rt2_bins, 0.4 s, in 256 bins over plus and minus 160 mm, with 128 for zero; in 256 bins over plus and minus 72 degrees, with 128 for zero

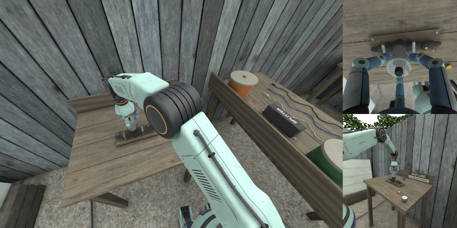R 496 391 149, 0 1 -100, -38 -92 -1, 48, tips 0 -33 146, 26 16 146, -28 17 147. Base. Camera 50 202 699, 65 -7 -76, -10 -99 0

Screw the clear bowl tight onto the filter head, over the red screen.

0 128 128 127 128 127 218 144 128 124 128 132 131 128 125 129 128 128 128 128
